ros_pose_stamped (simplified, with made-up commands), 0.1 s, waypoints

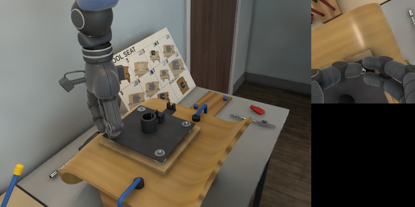R 586 -621 238, 5 5 -100, 19 -98 -4, 0, tips 0 -13 159, 15 8 159, -15 12 161. Base. Camera 601 -107 625, -21 -81 -54, -95 29 -7
pose: {position: {x: 0.5856, y: -0.6205, z: 0.2378}, orientation: {x: -0.995, y: -0.095, z: -0.025, w: 0.023}}
gripper: {position: 0.0004}
thumb: {thumb_x: 0.0000, thumb_y: -0.0130, thumb_z: 0.1594}
index: {index_x: 0.0152, index_y: 0.0080, index_z: 0.1589}
middle: {middle_x: -0.0152, middle_y: 0.0118, middle_z: 0.1608}
base: {forward: 0.0000, left: 0.0000, turn_left: 0.000}

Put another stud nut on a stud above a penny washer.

pose: {position: {x: 0.5854, y: -0.6206, z: 0.2380}, orientation: {x: -0.995, y: -0.095, z: -0.025, w: 0.023}}
gripper: {position: 0.0000}
thumb: {thumb_x: 0.0000, thumb_y: -0.0093, thumb_z: 0.1567}
index: {index_x: 0.0152, index_y: 0.0081, index_z: 0.1595}
middle: {middle_x: -0.0152, middle_y: 0.0055, middle_z: 0.1573}
base: {forward: 0.0003, left: 0.0000, turn_left: 0.000}
